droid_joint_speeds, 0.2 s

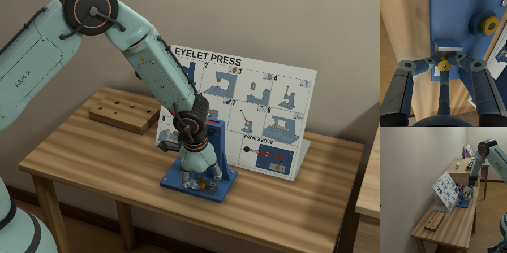R joints 52 41 107 38 24 -53, 319 -387 819, 19 -1 -98, 83 -54 17, 18, tips 0 -17 146, 16 7 146, -14 10 146. Torso joints 279. Base. Camera -669 -692 1748, 77 26 -59, 29 -96 -4

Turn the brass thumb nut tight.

[-0.02, 0.00, -0.01, -0.08, -0.02, 0.31, 0.98, 0.000, 0.000, 0.000, -0.005, 0.010, -0.001, 0.000, 0.000, 0.000, 0.000, 0.000, 0.000, 0.00]
